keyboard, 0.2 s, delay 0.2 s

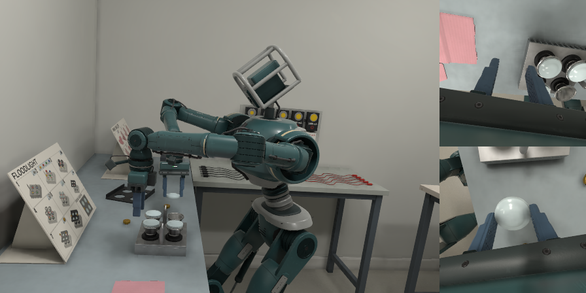R -137 459 1285, 5 99 -16, -97 0 -25, 51. L -201 403 973, 0 100 1, -1 -1 100, 42. Base. Camera 574, 2 20 98, 100 -9 0

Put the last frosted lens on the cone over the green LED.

R> d8 r3 s44 i3 q9 j1 x10
